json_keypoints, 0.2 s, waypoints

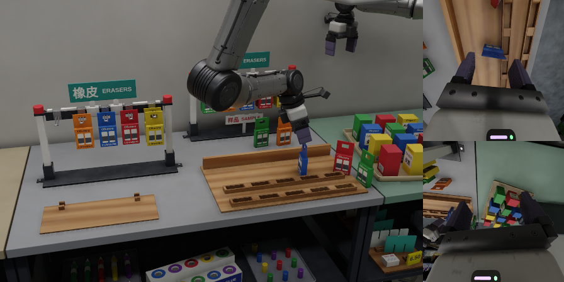R 430 -329 1155, 0 1 -100, 7 -100 -1, 94. L 172 29 998, -14 -31 -94, -90 43 0, 66. Base. Camera -835 868 1583, 80 -42 -43, -46 -89 0
{"right": {"points": [430.1, -329.8, 1275.2, 426.2, -272.0, 1155.6, 434.8, -385.6, 1154.8]}, "left": {"points": [188.8, 65.1, 1111.4, 132.8, 47.0, 998.4, 210.3, 10.0, 998.5]}, "base": [0.0, 0.0, 0.000]}

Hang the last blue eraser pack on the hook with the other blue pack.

{"right": {"points": [429.9, -329.6, 1275.3, 426.3, -272.0, 1155.6, 434.8, -385.7, 1154.9]}, "left": {"points": [188.4, 64.3, 1098.4, 132.3, 46.1, 985.4, 209.8, 9.2, 985.5]}, "base": [0.0, 0.1, 0.000]}
